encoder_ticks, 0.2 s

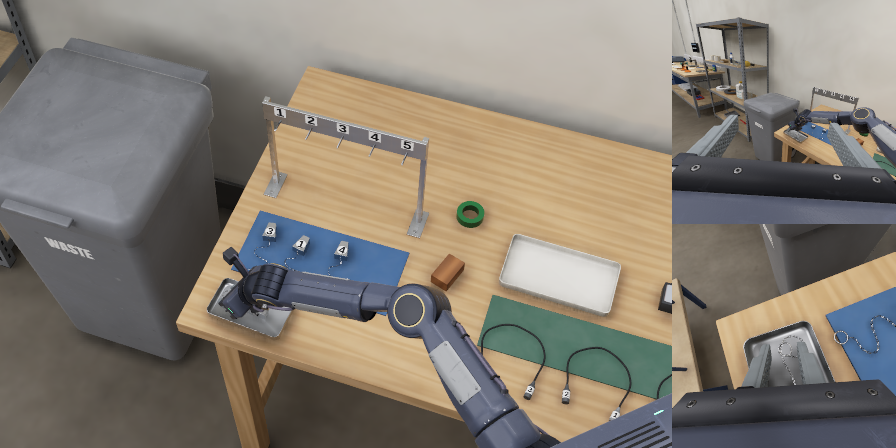R joints 40 70 38 43 107 -36 24, 726 -524 35, 57 -23 -79, -38 -93 0, 31. L joints -24 -21 -12 123 69 38 81, 376 87 495, 58 -81 -7, -81 -58 -4, 110. Torso joints 570. Camera 190 420 1791, 17 -55 -82, -96 -27 -2
2498,2844,2482,2536,3270,1642,2318,31,1780,1805,1907,3450,2828,2479,2972,110,570

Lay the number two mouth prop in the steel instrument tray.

2504,2793,2487,2584,3273,1624,2336,31,1780,1805,1907,3451,2828,2479,2972,110,571
